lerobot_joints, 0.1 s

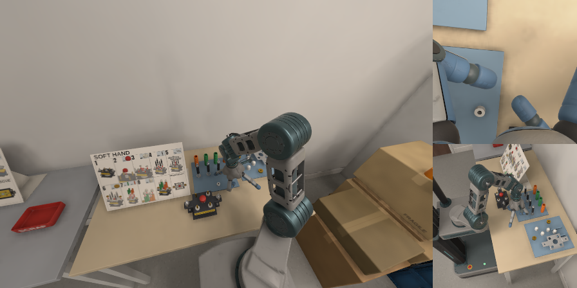R joints 42 -71 14 129 14 42 -123, 451 -35 63, -1 -20 -98, -80 58 -11, 31, tips 0 -25 128, 124 0 138, 0 25 128, -124 0 138. Torso joints 587. Base. Camera 22 149 747, 74 -13 -67, -17 -99 0
{"j1.pos": 41.8, "j2.pos": -70.6, "j3.pos": 14.2, "j4.pos": 129.0, "j5.pos": 13.6, "j6.pos": 42.3, "j7.pos": -123.4, "grip.pos": 19, "thumb_x.pos": 0.0, "thumb_y.pos": -25.0, "thumb_z.pos": 127.6, "index_x.pos": 123.6, "index_y.pos": 0.0, "index_z.pos": 138.3, "middle_x.pos": 0.0, "middle_y.pos": 25.0, "middle_z.pos": 127.5, "ring_x.pos": -123.9, "ring_y.pos": 0.0, "ring_z.pos": 138.2, "t1.pos": 587.4, "forward.pos": 0.0, "left.pos": 0.0, "turn_left.pos": 0.0}

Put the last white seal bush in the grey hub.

{"j1.pos": 41.0, "j2.pos": -69.4, "j3.pos": 15.0, "j4.pos": 128.8, "j5.pos": 10.2, "j6.pos": 40.2, "j7.pos": -112.2, "grip.pos": 19, "thumb_x.pos": 0.0, "thumb_y.pos": -25.7, "thumb_z.pos": 127.6, "index_x.pos": 123.6, "index_y.pos": 0.0, "index_z.pos": 138.2, "middle_x.pos": 0.0, "middle_y.pos": 25.1, "middle_z.pos": 127.4, "ring_x.pos": -123.4, "ring_y.pos": 0.0, "ring_z.pos": 138.5, "t1.pos": 587.4, "forward.pos": 0.0, "left.pos": 0.0, "turn_left.pos": 0.0}
